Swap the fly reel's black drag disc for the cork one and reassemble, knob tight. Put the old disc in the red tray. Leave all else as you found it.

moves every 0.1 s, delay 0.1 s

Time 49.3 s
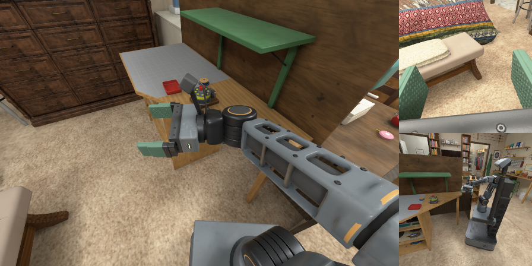C546 R471559313400507502502490600094e554540236

hold
B500500502
B500500508
B500500517
B500500525
B500500533
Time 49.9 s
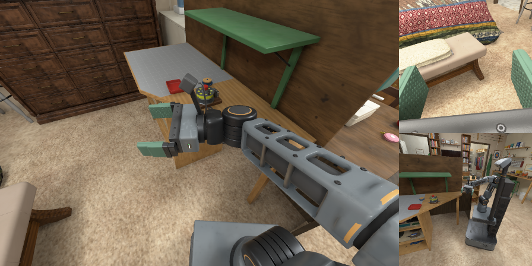C546 R471559313400507502502490600094e554540236

B500500540
B500500547
R499500499 B500500553
B500500559
B500500565
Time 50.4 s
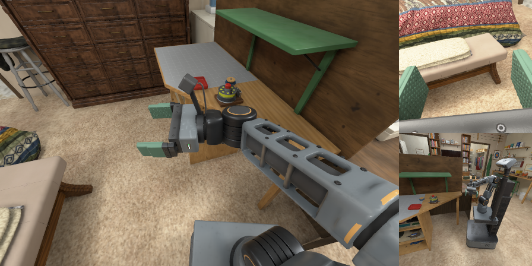C546 R471559313400507502502490600094e554540236

B500500570
B500500574
B500500577
B500500580
B500500582
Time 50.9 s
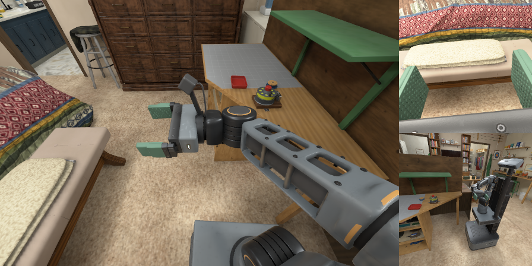C546 R471559313400507502502490600094e554540236

B500500583
B500500584
B500500584
B500500582
B500500580
